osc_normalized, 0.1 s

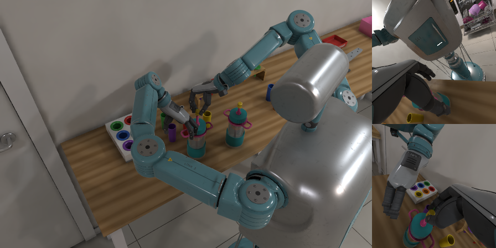R 458 -17 1107, -1 27 -96, 99 14 3, 11, tips 14 32 124, 21 58 125, 4 56 125. L 457 86 1067, -1 0 -100, 89 47 -1, 80, tips 15 1 125, 21 -94 125, 4 -95 125. Base. Camera -84 649 1917, 47 -52 -72, -75 -67 -1

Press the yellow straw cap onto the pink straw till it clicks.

[-0.004, -0.001, -0.020, -0.019, -0.005, -0.001, 1.00, 0.000, 0.000, 0.000, 0.000, 0.000, 0.000, 0.000, 0.000, 0.000, 0.000, 0.000, 0.000, 0.000, 0.000, 0.000, -0.68, 0.000, 0.000, 0.000, 0.000, 0.000, 0.000, 0.000, 0.000, 0.000, 0.000, 0.000, 0.000]
